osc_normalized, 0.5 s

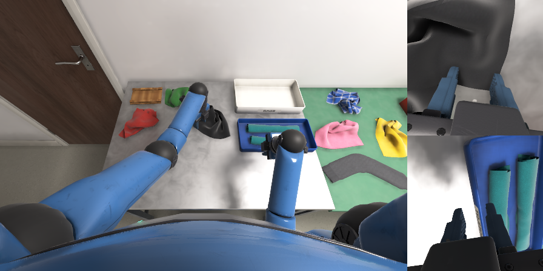R 428 -263 93, 34 1 -94, 94 2 34, 31. L 614 19 14, 0 -1 -100, -75 66 0, 46. Base. Head 0 60. Camera 96 0 785, 50 0 -87, 0 -100 0

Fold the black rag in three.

[0.000, 0.000, 0.000, 0.000, 0.000, 0.000, 0.35, 0.017, -0.016, 0.000, 0.002, 0.011, 0.000, 0.40, 0.000, 0.000, 0.000, 0.000, 0.000]
